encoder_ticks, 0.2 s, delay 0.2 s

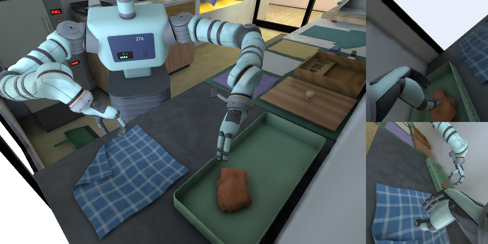R joints 80 51 -42 95 118 -88 5, 570 -84 887, 0 0 -100, 25 97 0, 29, tips 13 18 104, 18 59 106, 3 59 106. L joints 95 64 -74 76 104 -42 10, 731 207 898, 23 -11 -97, -81 54 -25, 35, tips 13 -15 104, 18 -63 105, 3 -63 105. Torso joints 127. Base. Camera 1064 33 1310, -75 15 -65, 21 98 -1
2956,2630,1567,3125,3386,1050,2105,29,13,18,104,18,59,106,3,59,106,3130,2780,1211,2912,3234,1576,2160,35,13,-15,104,18,-63,105,3,-63,105,127,0,0,2048

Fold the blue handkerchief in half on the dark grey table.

2938,2630,1572,3083,3343,1077,2096,19,13,23,104,18,54,105,3,55,105,3197,2667,1177,2899,3244,1499,2150,35,13,-16,104,18,-62,105,3,-63,105,127,0,0,2048
